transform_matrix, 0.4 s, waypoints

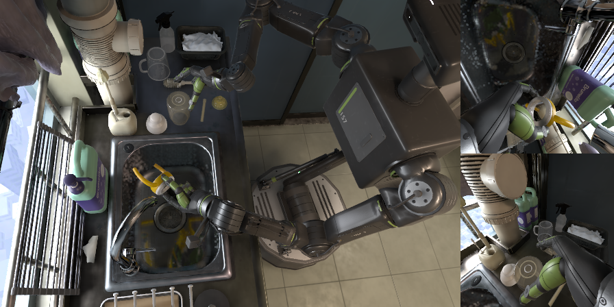R 496 -303 140, 60 10 -79, 15 -99 -1, 96, tips 15 -12 123, 24 105 125, 6 106 125, -10 41 66, -21 39 59. L 608 -14 140, 58 -81 7, -10 1 100, 58, tips 14 -12 124, 24 -85 125, 6 -84 125, -10 -43 56, -22 -41 51. Base. Camera 604 323 1015, -20 -40 -89, -96 26 10
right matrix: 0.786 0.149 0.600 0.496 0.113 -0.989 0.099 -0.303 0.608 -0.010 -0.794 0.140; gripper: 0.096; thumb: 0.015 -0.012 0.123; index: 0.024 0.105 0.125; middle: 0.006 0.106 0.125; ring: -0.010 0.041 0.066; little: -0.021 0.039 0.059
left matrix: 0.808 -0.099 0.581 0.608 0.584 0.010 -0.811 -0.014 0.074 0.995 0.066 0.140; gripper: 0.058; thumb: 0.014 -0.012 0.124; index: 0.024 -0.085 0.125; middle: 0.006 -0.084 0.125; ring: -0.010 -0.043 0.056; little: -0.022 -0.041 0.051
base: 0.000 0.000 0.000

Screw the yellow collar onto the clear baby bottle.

right matrix: 0.785 0.150 0.601 0.517 0.113 -0.989 0.098 -0.300 0.609 -0.009 -0.793 0.099; thumb: 0.016 -0.012 0.123; index: 0.024 0.106 0.125; middle: 0.006 0.107 0.125
left matrix: 0.808 -0.099 0.581 0.608 0.584 0.011 -0.811 -0.014 0.073 0.995 0.067 0.140; gripper: 0.043; thumb: 0.018 -0.048 0.116; index: 0.022 -0.065 0.123; middle: 0.006 -0.065 0.121; ring: -0.010 -0.043 0.055; little: -0.021 -0.041 0.051
base: 0.000 0.000 -0.001
